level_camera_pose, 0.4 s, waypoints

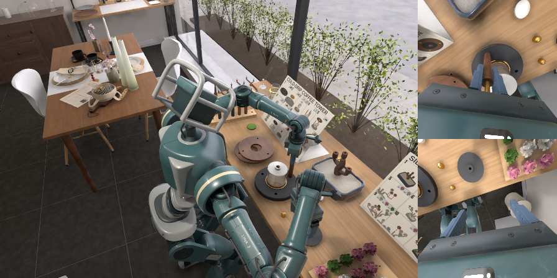R 257 837 515, 0 100 0, 27 0 -96, 97. L 320 916 875, 0 100 0, -41 0 -91, 19. Base. Camera 1053, -4 66 75, 100 7 0
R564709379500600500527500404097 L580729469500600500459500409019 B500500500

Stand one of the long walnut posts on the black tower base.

L580729469500600500459500409034
